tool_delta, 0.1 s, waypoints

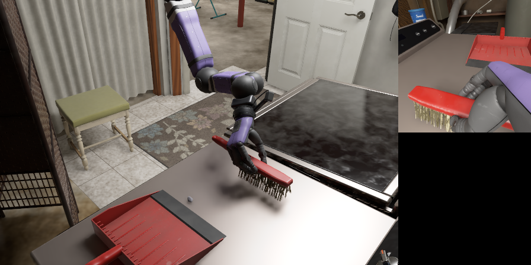R 157 598 707, 48 73 -49, -71 0 -70, 31, tips 15 22 122, 21 68 123, 4 68 123, -13 63 119, -27 67 108. Base. Camera 669, 0 57 82, 100 0 0

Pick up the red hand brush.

R471537477500500500486t501516496i500490498m500494498r500499500l500500500 B500500500
